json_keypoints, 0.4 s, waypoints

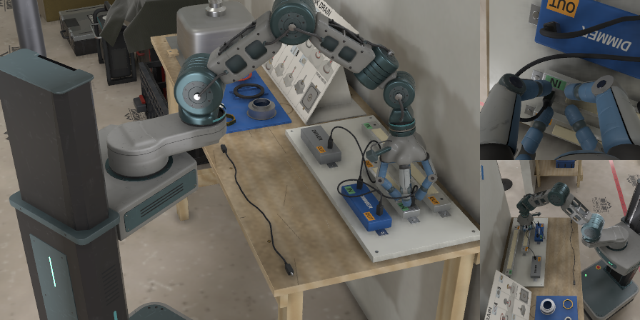R 441 -497 58, -2 -19 -98, 88 46 -11, 33, tips 0 -29 157, 22 0 155, 0 23 156, -27 0 157. Base. Camera -936 -1148 1092, 65 55 -53, 63 -77 -2
{"arm": {"points": [444.1, -474.7, 176.1, 417.8, -509.3, 61.1, 464.5, -485.1, 55.3], "thumb": [0.0, -28.6, 157.4], "index": [22.1, 0.0, 155.2], "middle": [0.0, 23.3, 155.7], "ring": [-27.4, 0.0, 157.3]}, "base": [0.0, 0.0, 0.000]}

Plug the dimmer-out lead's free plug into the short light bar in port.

{"arm": {"points": [449.6, -455.3, 197.6, 419.0, -491.9, 83.2, 473.7, -463.4, 76.3], "thumb": [0.0, -29.6, 157.4], "index": [30.1, 0.0, 158.1], "middle": [0.0, 30.2, 158.2], "ring": [-29.3, 0.0, 157.3]}}
